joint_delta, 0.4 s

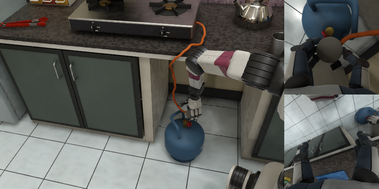R joints 170 5 79 107 -47 -74 1, 455 69 944, 0 0 -100, 0 100 0, 126, tips 0 -75 145, 23 74 147, 0 74 147, -23 74 147. L joints 85 56 59 53 -71 -23 -132, 505 599 349, 5 9 -99, 60 79 10, 53, tips 0 32 143, 23 -35 147, 0 -38 147, -23 -24 145. Torso joints 31. Camera -555 130 1527, 59 46 -66, 58 -81 -6

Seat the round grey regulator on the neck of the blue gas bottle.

R499500499501500501500500 L505493489495489496512485t500474492i500520496m500514498r500509498
